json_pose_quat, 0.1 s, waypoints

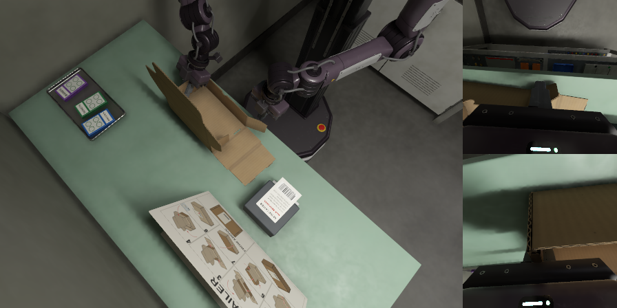R 495 -180 25, 54 -2 -84, 5 100 0, 9. L 375 75 56, 9 -8 -99, 4 100 -8, 0. Base. Camera 760 314 902, -24 -24 -94, -72 70 1
{"right": {"position": [0.495, -0.180, 0.025], "rotation": [0.279, 0.023, 0.960, -0.004], "gripper": 0.009}, "left": {"position": [0.375, 0.075, 0.056], "rotation": [0.046, 0.017, 0.998, -0.040], "gripper": 0.000}, "base": [0.000, 0.000, 0.000]}

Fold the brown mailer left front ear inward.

{"right": {"position": [0.494, -0.180, 0.020], "rotation": [0.291, 0.021, 0.956, -0.004], "gripper": 0.000}, "left": {"position": [0.376, 0.075, 0.036], "rotation": [0.048, 0.016, 0.998, -0.042]}}
